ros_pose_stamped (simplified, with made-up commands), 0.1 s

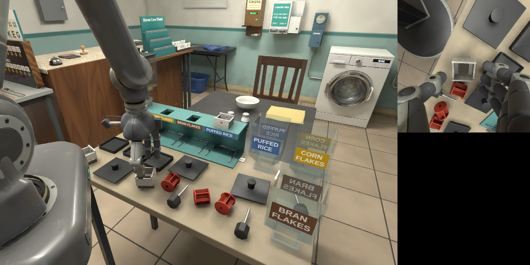R 298 288 93, 0 0 -100, 42 91 0, 72, tips 0 -48 176, 30 46 178, 0 46 178, -30 46 178. Base. Camera 224 -300 512, 35 80 -48, 91 -40 0
pose: {position: {x: 0.2979, y: 0.2877, z: 0.0930}, orientation: {x: -0.216, y: -0.976, z: -0.002, w: 0.000}}
gripper: {position: 0.0717}
thumb: {thumb_x: 0.0000, thumb_y: -0.0485, thumb_z: 0.1755}
index: {index_x: 0.0303, index_y: 0.0463, index_z: 0.1780}
middle: {middle_x: 0.0000, middle_y: 0.0465, middle_z: 0.1782}
ring: {ring_x: -0.0303, ring_y: 0.0464, ring_z: 0.1780}
base: {forward: 0.0000, left: 0.0000, turn_left: 0.000}

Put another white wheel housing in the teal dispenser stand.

pose: {position: {x: 0.2981, y: 0.2880, z: 0.0899}, orientation: {x: -0.217, y: -0.976, z: -0.001, w: 0.001}}
gripper: {position: 0.0724}
thumb: {thumb_x: 0.0000, thumb_y: -0.0489, thumb_z: 0.1756}
index: {index_x: 0.0303, index_y: 0.0466, index_z: 0.1780}
middle: {middle_x: 0.0000, middle_y: 0.0468, middle_z: 0.1782}
ring: {ring_x: -0.0303, ring_y: 0.0468, ring_z: 0.1780}
